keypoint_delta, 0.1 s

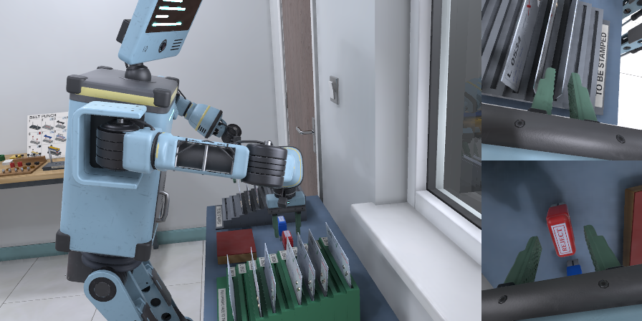R 92 607 1288, 0 100 1, -100 0 -6, 55. L -58 565 1716, 8 71 -70, -100 5 -6, 18. Base. Camera 681, -2 27 96, 100 8 0

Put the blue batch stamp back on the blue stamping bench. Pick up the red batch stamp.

R499525499501501501501501501 L498525500503500500503500501
